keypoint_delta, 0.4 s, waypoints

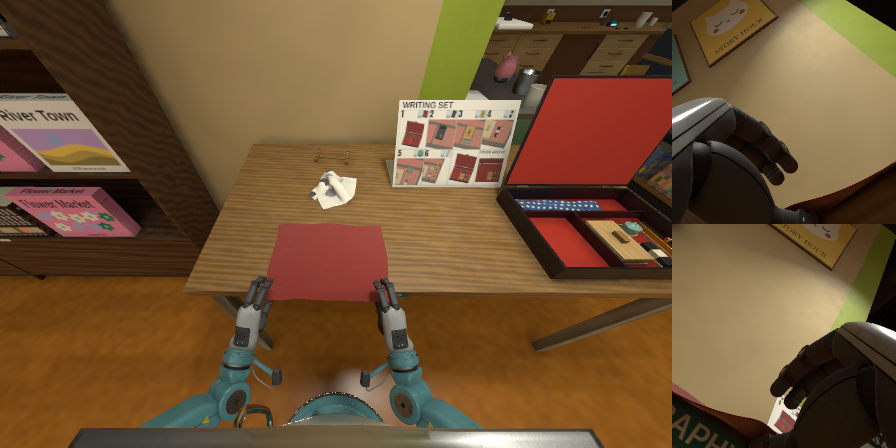R 107 540 247, -17 29 94, 0 -96 30, 35, tips 15 22 125, 21 72 125, 4 72 125. L -171 538 251, 18 29 94, 0 96 -29, 35, tips 15 -22 125, 21 -72 126, 4 -72 125. Base. Head 0 49. Camera 1363, 0 75 66, 100 0 0

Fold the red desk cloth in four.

R500498500500488504500520496t500510500i500493500m500491500 L500499501500486503500519494t500491500i500510500m500509500 B500500500 E499500
